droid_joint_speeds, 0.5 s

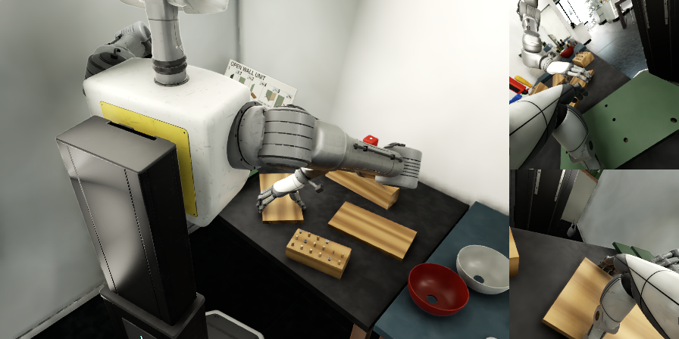R joints 50 40 -85 100 95 -47 -68, 448 -77 757, -1 2 -100, -53 84 2, 104, tips 7 -28 125, 25 129 124, 7 129 125, -11 130 120. L joints 75 51 -134 89 3 28 40, 498 209 801, -1 -2 -100, 27 96 -3, 104, tips 6 37 116, 25 -138 116, 6 -139 116, -11 -139 112. Torso joints 822. Base. Camera -492 -500 1736, 69 39 -61, 50 -87 0

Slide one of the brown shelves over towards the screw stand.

[0.03, -0.02, -0.15, 0.21, -0.05, -0.18, -0.27, 0.00, -0.002, 0.001, 0.000, 0.000, 0.000, 0.000, 0.000, -0.002, 0.002, 0.000, 0.000, 0.000, 0.00, 0.00, 0.00, 0.00, 0.00, 0.00, 0.00, 0.00, 0.000, 0.000, 0.000, 0.000, 0.000, 0.000, 0.000, 0.000, 0.000, 0.000, 0.000, 0.000, 0.000, 0.000, 0.000, 0.000]
